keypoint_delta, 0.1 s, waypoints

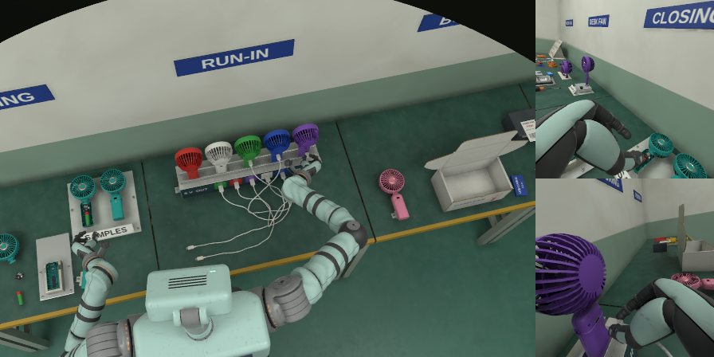R 183 1727 855, -17 58 80, 98 0 21, 2, tips 13 29 104, 14 50 105, 5 37 53. L -530 1617 522, 7 58 81, 100 -1 -7, 11, tips 13 -23 104, 13 -56 106, 5 -36 62. Base. Camera 1894, 2 91 41, 100 -2 0

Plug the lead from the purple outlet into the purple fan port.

R494485511514519489506518486t501510497i501490496m500500501 L499500500506500499497500500t500500500i500500499m500500500 B500501500
